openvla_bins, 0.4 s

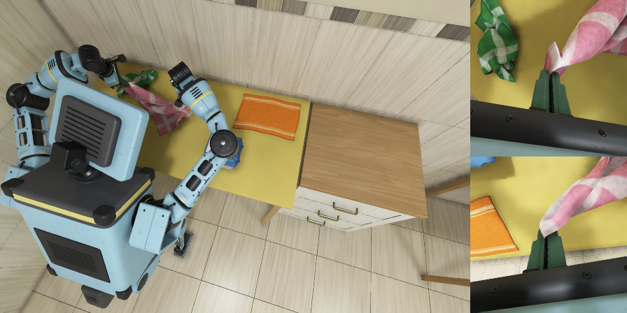R -179 -265 974, 10 18 98, -98 -16 13, 2. L -524 -345 992, 9 11 99, 32 94 -14, 2. Base. Camera 1787, -1 -43 -90

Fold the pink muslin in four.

135 130 168 115 132 174 12 137 127 161 112 121 99 5 128 128 128
